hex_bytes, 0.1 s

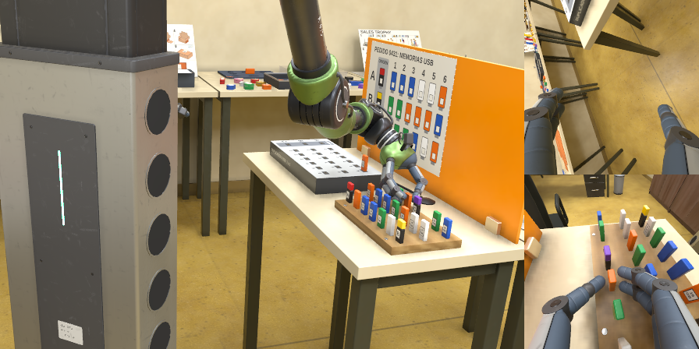R 357 453 1259, 9 62 -78, -98 -10 -19, 17, tips 0 -17 145, 12 17 147, -12 17 146. L -220 398 1501, 27 69 67, -26 72 -64, 126, tips 0 75 145, 12 -74 147, -12 -74 147. Base. Camera 1263, 2 31 95, 100 -5 0

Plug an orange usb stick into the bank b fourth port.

7F97FE7FF800800800DD7800800800800800800800800800800800800800800800000800800800800800800800800800800800800
